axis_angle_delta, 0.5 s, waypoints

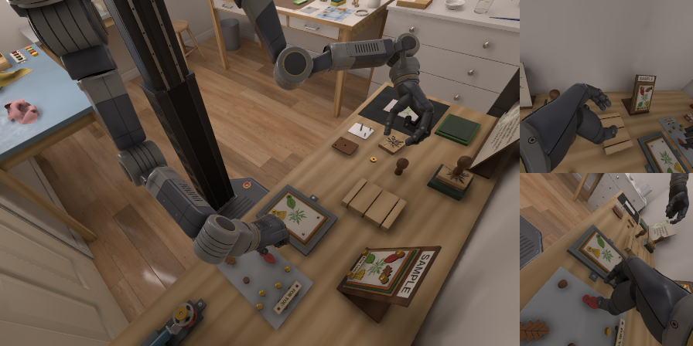R 498 -150 851, 12 0 -99, -3 100 0, 18, tips 15 24 124, 15 70 126, 7 43 74, -10 40 66, -22 39 59. L 597 241 1000, 1 -80 -60, -100 -1 0, 40, tips 15 -20 124, 24 -74 126, 7 -75 126, -10 -40 66, -22 -39 60. Base. Camera 723 -316 1484, -50 39 -77, 71 70 -11

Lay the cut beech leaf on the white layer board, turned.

right position: 0.7 -2.2 -0.8; rotation: -0.05 0.80 0.60 8.0; gripper: 1.7; thumb: 0.0 0.0 0.0; index: 0.0 0.0 0.0; middle: -0.1 0.0 0.0; ring: 0.0 0.0 0.0; little: 0.0 0.0 0.0
left position: -0.1 0.0 0.0; rotation: -0.61 -0.54 -0.58 0.1; gripper: 4.0; thumb: 0.0 0.0 0.0; index: 0.0 0.0 0.0; middle: 0.0 0.0 0.0; ring: 0.0 0.0 0.0; little: 0.0 0.0 0.0
